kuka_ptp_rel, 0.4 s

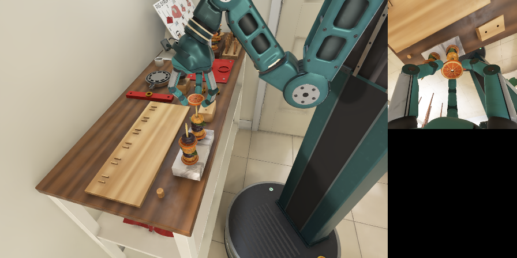R joints 39 1 139 24 -105 156, 336 -150 1027, 1 0 -100, -100 2 -1, 43, tips 0 -30 152, 26 15 152, -25 14 152. Torso joints 783. Base. Camera 478 296 1356, -20 -70 -69, -94 34 -7

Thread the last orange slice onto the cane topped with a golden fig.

PTP_REL {A1 -0.05, A2 -3.67, A3 -4.27, A4 -0.68, A5 7.27, A6 -3.22}
GRIP(28.0)
